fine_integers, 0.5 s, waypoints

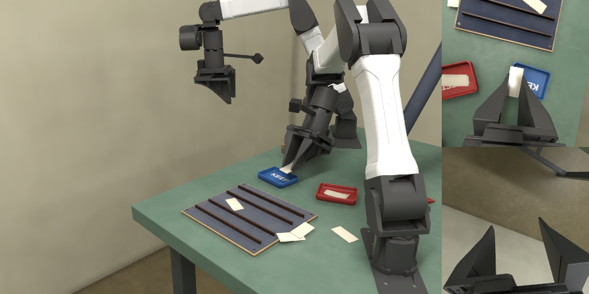R 399 -296 915, -4 0 -100, 3 100 0, 75. L 224 36 849, 31 42 -85, 80 -60 0, 21. Camera 237 858 1212, 16 -92 -37, -99 -16 -2
39943,-29568,91481,-483,-30985,-66,7500,22378,3650,84877,-25123,-12587,-7060,2115

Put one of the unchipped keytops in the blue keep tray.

39942,-29567,91479,-481,-30984,-66,7500,23909,3330,84063,-25192,-11470,-8287,1909
